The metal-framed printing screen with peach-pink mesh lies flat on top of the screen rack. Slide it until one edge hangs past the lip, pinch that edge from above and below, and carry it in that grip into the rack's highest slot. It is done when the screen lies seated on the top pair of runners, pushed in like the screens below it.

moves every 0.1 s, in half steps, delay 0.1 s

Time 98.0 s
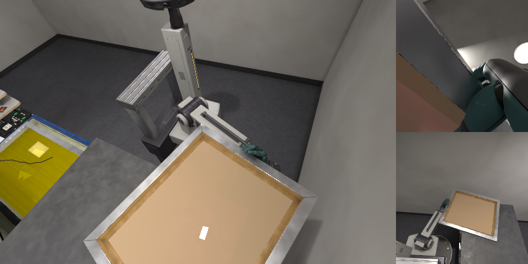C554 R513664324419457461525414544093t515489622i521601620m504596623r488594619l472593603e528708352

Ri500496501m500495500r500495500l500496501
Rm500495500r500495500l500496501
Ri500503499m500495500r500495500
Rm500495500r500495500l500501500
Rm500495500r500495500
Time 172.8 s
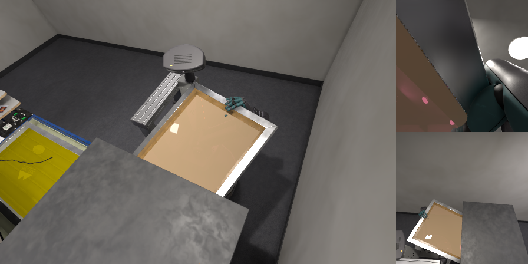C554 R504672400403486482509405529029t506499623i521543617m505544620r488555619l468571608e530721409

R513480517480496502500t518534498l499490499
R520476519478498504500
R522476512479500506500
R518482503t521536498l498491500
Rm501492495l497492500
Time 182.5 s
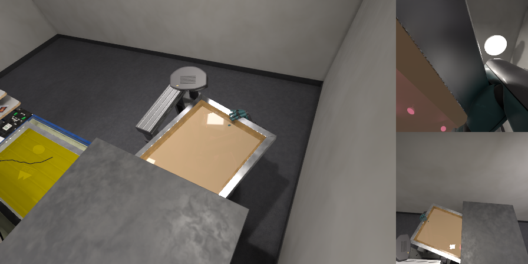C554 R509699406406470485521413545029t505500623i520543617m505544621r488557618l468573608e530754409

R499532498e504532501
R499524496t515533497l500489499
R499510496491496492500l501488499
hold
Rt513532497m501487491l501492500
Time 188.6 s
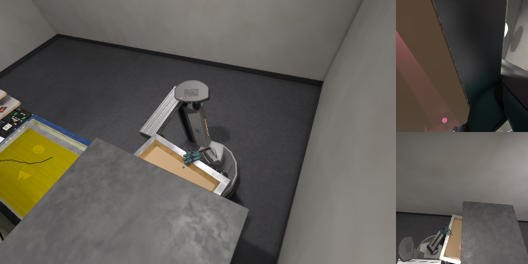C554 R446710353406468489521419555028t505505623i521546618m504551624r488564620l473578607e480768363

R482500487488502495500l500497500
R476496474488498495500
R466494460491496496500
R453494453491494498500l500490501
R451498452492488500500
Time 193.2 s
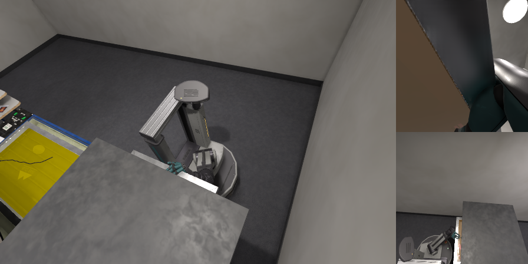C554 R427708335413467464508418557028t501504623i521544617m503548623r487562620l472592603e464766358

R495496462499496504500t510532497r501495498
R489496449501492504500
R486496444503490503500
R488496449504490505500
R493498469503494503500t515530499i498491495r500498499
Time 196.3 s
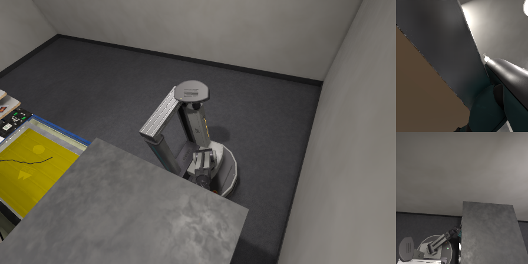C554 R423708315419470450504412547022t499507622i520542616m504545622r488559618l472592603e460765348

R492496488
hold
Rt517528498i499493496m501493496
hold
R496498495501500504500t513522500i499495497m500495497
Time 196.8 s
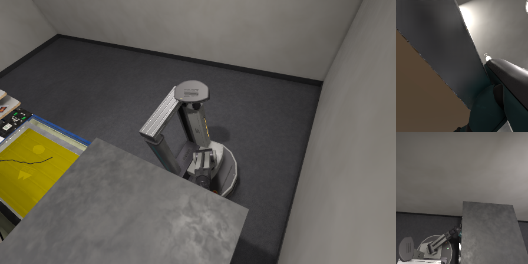C554 R422708314418471450503412547020t499508622i520541616m505544621r488559618l472592603e460765347

Rt504507501i500498499m499499500r500499500
Rt500499500i500501501m499502501r500501500
Rm500501500l500501500
Rt501499500m500502500r500502500
Ri499500500m500502500r500502500l500502499
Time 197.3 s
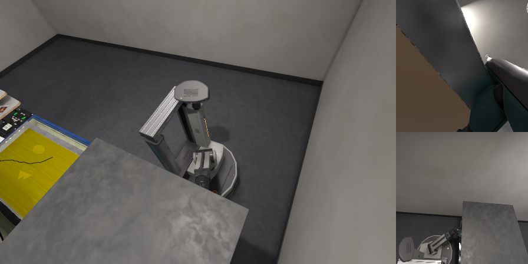C554 R422708313419470450505411546024t497505622i521544617m504545621r488559618l472593603e459765347

R499498498t502498499i500501500m500504500r500504500l500503499
Rt508500500i500509503m500510501r500507501l500505497
Rt515503500i500516504m500514501r500511501l500507496
Rt517505500i500527504m500522502r500511501l500509495
Rt518503500i500524503m500520501r500511500l500510493
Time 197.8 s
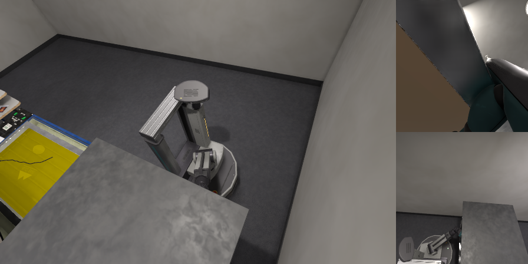C554 R422708313419469450505412546039t504503621i521556621m504559622r488569619l472600599e459766347

Rt518500500i500519501r500512500l501508494
Rt518497500i500514500m500514499r500513500l500509493
Rt515494500i500512500m500513500r500512500l499510491
Rt512492500i500511500m500514500r500511500l497511489
Rt509489500i500510499m500512500r500511500l497510488
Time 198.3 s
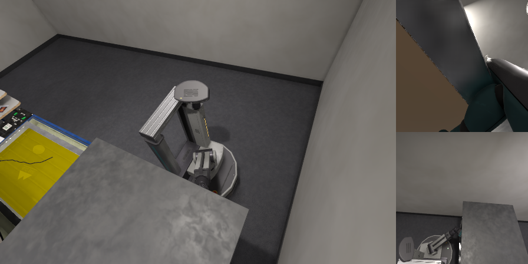C554 R422708313419469450505411546074t521496622i521586623m504585623r488588620l471615587e459766347

Rt504486497i500510498m500511500l498506492
Rt500485494i500510497m500511499r500510500l499504495
Rt497485491i501510497m501511500r500512498
Rt496485490i501510496m501511498r500512496
Rt495486489i500509496m500509497r500509496
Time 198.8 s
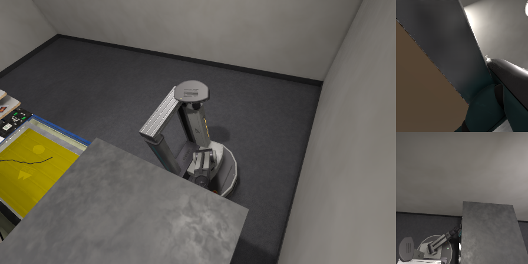C554 R422708313419468450506412547093t525476615i521602620m504603623r488605619l468624577e458766347

Rr500504498
Rt497498496r500501500
Rt497502500r500499501
Rt496504502
Rt495505503
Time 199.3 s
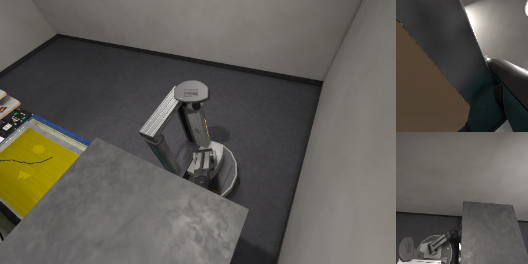C554 R422708313419469450505412547093t518465606i521609616m504610620r488611616l468624576e459766347

Rt496505503
Rt497504503
Rt499504503
Rt500504503
hold
Rt500502501
hold
Rt501500500
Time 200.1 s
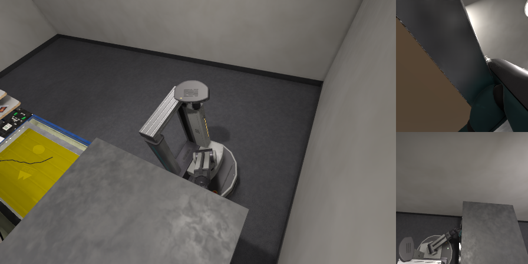C554 R422708313419468450506412547093t514470610i521609616m504610620r488610617l468624576e458766347

hold
Rt500499499
hold
Rt500499499l500499501
Rt500499500l501499502
Rt500499500l501498502
Rl501498503
Rl501498503
Rl501498503
hold
Rl501498502
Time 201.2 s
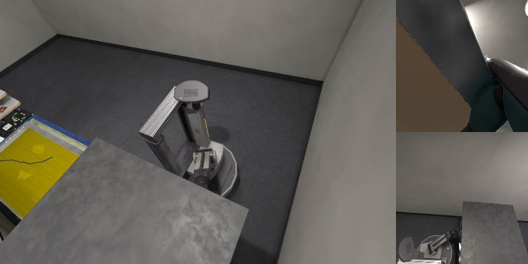C554 R422708313419468450505412547093t514467608i521609616m504610620r488610617l469621581e458766347

Rl501498502
Rl501498503
hold
Rt501501500l501498502
Rl501498502
Rt501495496i500508495m500508495r500506496l499504495
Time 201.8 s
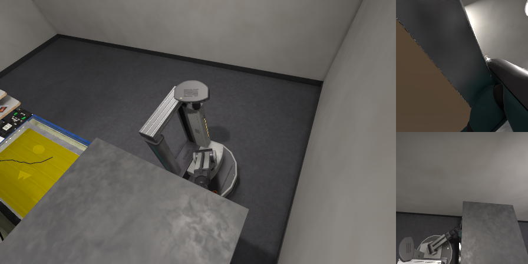C554 R422708313419468450505412547093t514467608i521609616m504610620r488610617l471617586e458766347

Rt501490491i500511492m500510493r500511493l498507492
Ri500511491m500512491r500513491l498507492
Ri500507494l499504495
R502498501i500504496m500505496r500505496
R509500510r500502498
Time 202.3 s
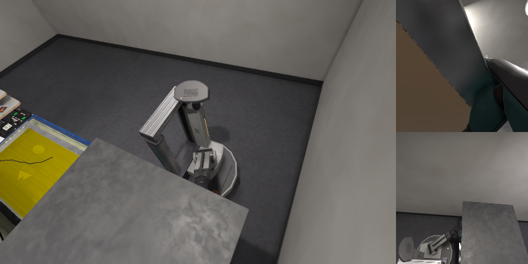C554 R422708313419469450505412547093t515463605i521622606m504623610r488624607l468624577e459766347

R519502522l500500501
R537504533t501494494i500501500
R553504541l501499502
R573502545t500498498l501498503
R590500545t500499499l501498503
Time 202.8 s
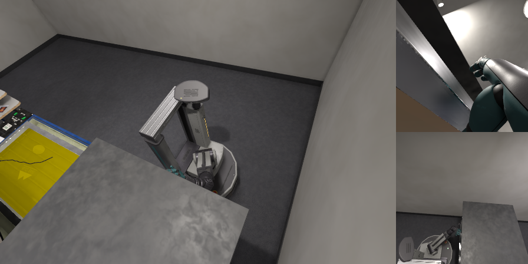C554 R431709321419469450505412546093t515463605i521624605m504625609r488625606l469623578e464767353

R600498542t499500500l501498503
R598494538t499500500l501498502
R582494531t500500501l501498502
R560496522
R534498511t501501501l500499501
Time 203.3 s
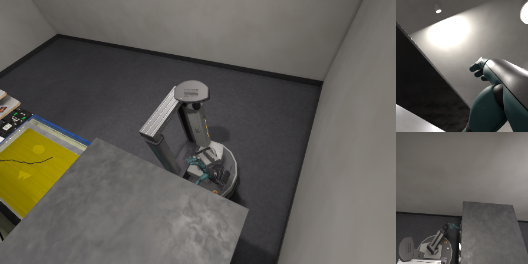C554 R454708332419470450504411546093t515463605i521624605m504625609r488626606l470619582e483766363

R513498502t500502501l500499502
hold
Rt500503501l500501500
Rt500503502
Rt500503502
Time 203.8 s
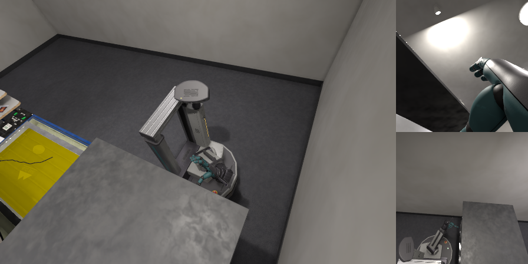C554 R457708333419469450505412546093t515466607i521624605m504625609r488626606l470619584e486766364

R501502498t500503502
hold
Rt500502501
hold
hold
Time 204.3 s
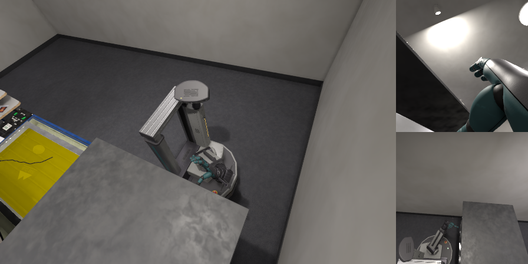C554 R457708333419469450505412546093t515469609i521624605m504625609r488626606l470619583e486767364

hold
hold
hold
hold
hold
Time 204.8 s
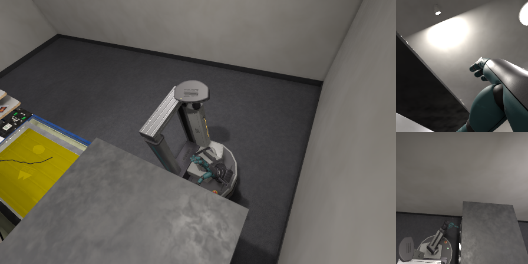C554 R457708333419469450505412546093t515470609i521624605m504625609r488626606l470619583e486766364

done
